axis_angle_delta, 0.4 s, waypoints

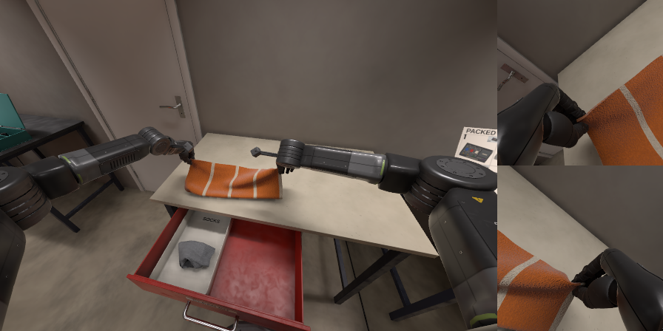R 603 -138 271, 15 -3 -99, 96 -23 15, 0, tips 15 45 124, 22 54 127, 5 45 123, -13 47 121, -28 49 109. L 678 244 267, 14 -3 -99, -96 23 -15, 0, tips 15 -42 123, 22 -51 126, 5 -41 122, -13 -47 122, -28 -49 109. Base. Camera 97 -1 712, 78 -1 -63, -2 -100 0

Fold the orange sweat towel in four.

right position: -0.2 -0.3 8.4; rotation: -0.22 -0.97 -0.02 2.7; thumb: 0.7 4.0 -2.6; index: -0.5 -2.8 -1.4; middle: 0.0 -0.5 -0.3; ring: 0.0 0.1 0.0; little: 0.0 0.1 0.0
left position: 1.4 -0.1 8.5; rotation: -0.23 -0.97 -0.01 2.7; thumb: 0.6 -3.6 -2.2; index: -0.4 2.6 -1.3; middle: 0.0 0.5 -0.3; ring: 0.0 0.0 0.0; little: 0.0 0.0 0.0
base: 0.0 0.0 0.0
